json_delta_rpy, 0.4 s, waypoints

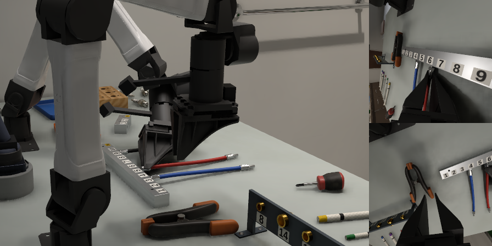R 267 -210 919, -2 0 -100, 8 100 0, 21. L 274 -12 819, -20 -74 -64, -7 66 -75, 10. Camera -97 -1124 1278, 36 88 -30, 93 -37 2

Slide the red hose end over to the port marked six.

{"right": {"position": {"x": -0.1, "y": 0.1, "z": 0.0}}, "left": {"position": {"x": -0.4, "y": 0.2, "z": 0.9}, "rotation": {"roll": -0.6, "pitch": -0.7, "yaw": 0.1}, "grip": 0.27}}
